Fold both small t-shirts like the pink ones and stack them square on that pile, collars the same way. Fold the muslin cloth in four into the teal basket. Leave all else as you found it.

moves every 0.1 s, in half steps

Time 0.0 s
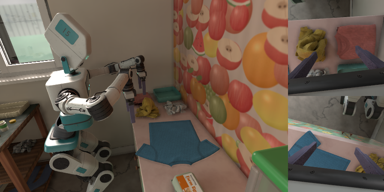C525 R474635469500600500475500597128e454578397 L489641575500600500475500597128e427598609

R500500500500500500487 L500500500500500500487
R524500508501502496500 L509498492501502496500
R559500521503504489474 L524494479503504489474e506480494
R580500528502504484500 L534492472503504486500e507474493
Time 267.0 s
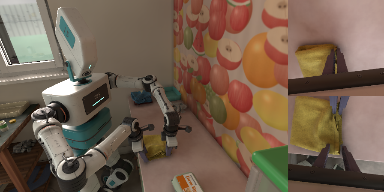C525 R493672422520596522506521402044e440608344 L524673427494598520506521402006e506590483

hold
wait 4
R500502500
R500508500
R500512500
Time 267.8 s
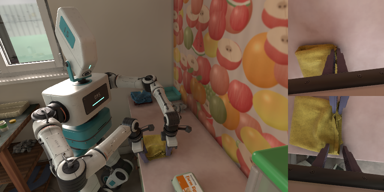C525 R493673422520596522506521402044e439608344 L524673427494598520506521402006e506590483

R501512501
R501512501
R500516500
hold
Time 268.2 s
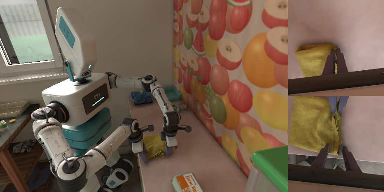C525 R493673422520596521506520402044e440608344 L524673427494598520506521402006e506590483

R501514501
R501512501
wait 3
R501512501503500500495
R501512504
R500512506501500499490
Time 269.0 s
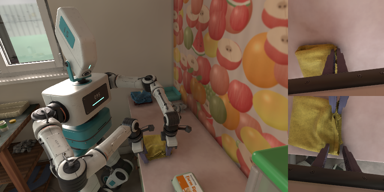C525 R493673422520596521506520402044e440608345 L524673427494598520506521402006e506590483

R500512508
R500508511503500500495
R500510511
R501510510504500501495
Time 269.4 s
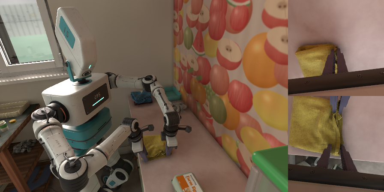C525 R493673422520596520505519402030e440608345 L524673427494598520506521402006e506590483

R500510511
R500510511503498500494
R498510513
R500510511501500499490
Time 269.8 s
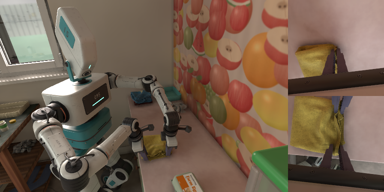C525 R493674424520596521506520402020e441609346 L524673427494598520506521402006e506590483

R500510517501500501490
R498512513500500503494
R497512508500500500494
R497512503500500500500
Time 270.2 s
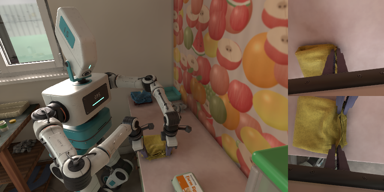C525 R494673426521596521506521402006e442609347 L524673427494598520506521402006e506590483

hold
hold
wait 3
R497496503499500501500 L501492504499500501500
R497480503496500501500 L501476504496500501500
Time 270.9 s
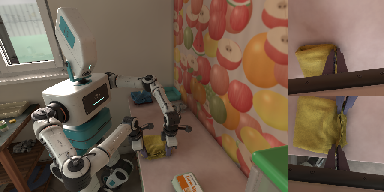C525 R493673426520596521506520402006e442609347 L524672428494598520506520402006e507589484

R500468503494500500500 L501466504494498500500
R501460501496500499500 L501462504494498500500
R500460506493500498500 L500462506493500501500
R500462511492500500500 L498462510493500501500
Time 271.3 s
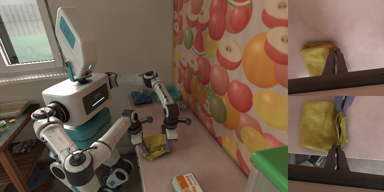C525 R493665427521596517506516401006e445604349 L524665429494599515506516401006e508585490

R500462514492500500490 L500460514492500500500
R500464511492500500500 L498462513492500500500e506472535
R500478506 L500478508
hold
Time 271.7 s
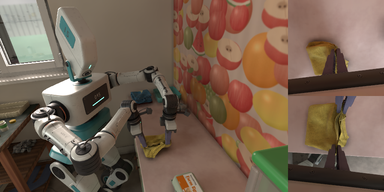C525 R493658429521597511506510401005e450599353 L524657431494599510506510401006e510580497

R500500500
hold
hold
hold
R500514494500500506500 L499514493498500507500
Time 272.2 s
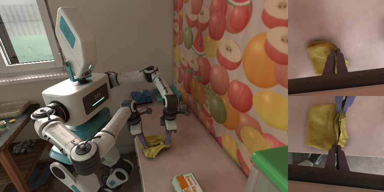C525 R493658429521597512506511401005e450599353 L524657431494599510506511401006e510580497

R500526492501498513500 L499528487498500516500
R502530487501498516500 L500534486498498518500
R500528489500498514500 L500532486498498516500
R499526493501498513500 L499530490500500514500
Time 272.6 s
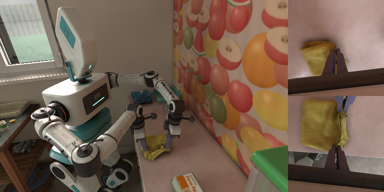C525 R493664427511599513506512401005e450602353 L524664429481598509506510401006e509587492

R499524496501498513500 L499530493498500513500
R499524499501498513500 L499530496498498513500
R499522499501500513500 L499526499498498513500
R499512499 L499516499
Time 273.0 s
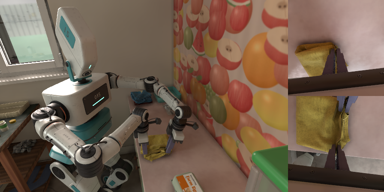C525 R493669427500599514506514401005e451605355 L523670428471595508506510401006e508594488

hold
R500500500500498500500
hold
hold
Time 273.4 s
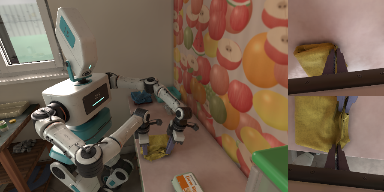C525 R493669426499599514506514401005e451605355 L523671427471595508506510401006e508594488

hold
hold
R502500490499502501519
R502498482499502501540
R502500479
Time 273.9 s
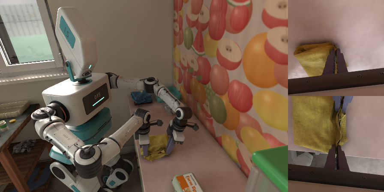C525 R493669424499599513505514401010e450605354 L523671427471595508506510401006e508594488

R500502480
hold
R500502497
R500508500
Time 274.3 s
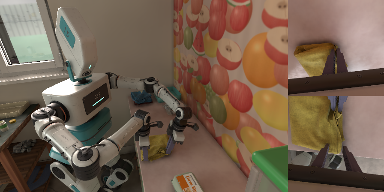C525 R493670422499599514505514401045e449605353 L523671427471595508506510401006e508594488

R499516499
R500512500
R500504500
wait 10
R500502500
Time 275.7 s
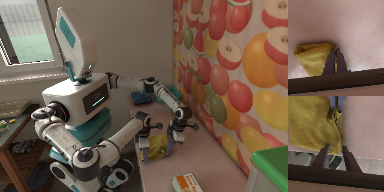C525 R493672422499599513505513401045e449606353 L523671427471595508506510401006e508594488

R500508500
R500512500
R500512500
R500512500
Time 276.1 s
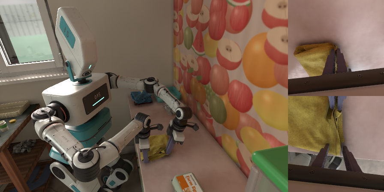C525 R493674422499599514505514401045e449607353 L523671427471595508506510401006e508594488

R500514500
R500514500
hold
hold
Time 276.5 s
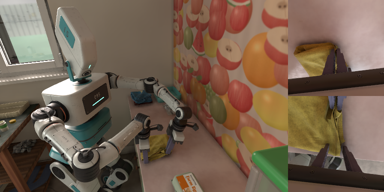C525 R493674422499599513505513401045e449607353 L523671427471595508506510401006e508594488

R500512500
R500510500
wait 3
R500510500500500500496
R500510503
R500510503500500500491
R499510504
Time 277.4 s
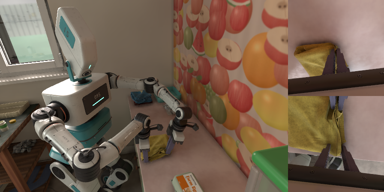C525 R493674423500599514505514401037e449607353 L523671427471595508506510401006e508594488

R499510501500500500496
R499510504
R497512503499500501495
R499512504
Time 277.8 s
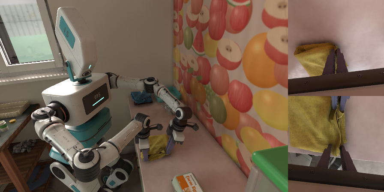C525 R493674424500599515506515401029e449608353 L523671427471595508506510401006e508594488

R499512501497500503495
R497512503
R499514501499500501495
R497514503
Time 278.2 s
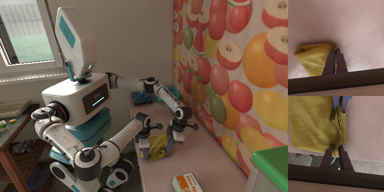C525 R493674425499599515506515401020e449608354 L523671427471595508506510401006e508594488

R497512506497500500490
R497512511497500500490
R497514508497500503494
R497514506499500501495
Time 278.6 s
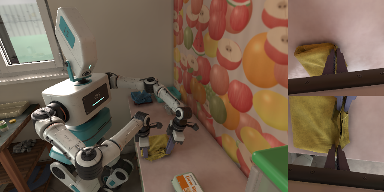C525 R493674426500599514506514401006e450608355 L523671427471595508506510401006e508594488

R497514500499500501500
R497514500
hold
R497512500
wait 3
R494510500 L499502499
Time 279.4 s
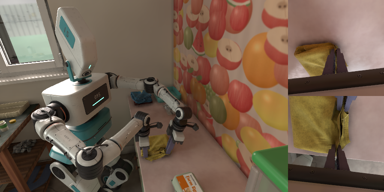C525 R493674426500599514505514401006e450607355 L523671427471595508506510401006e508594488

R490510501 L496502499
R483510500 L487500498
R476510498 L480500500
R473510498 L477500500
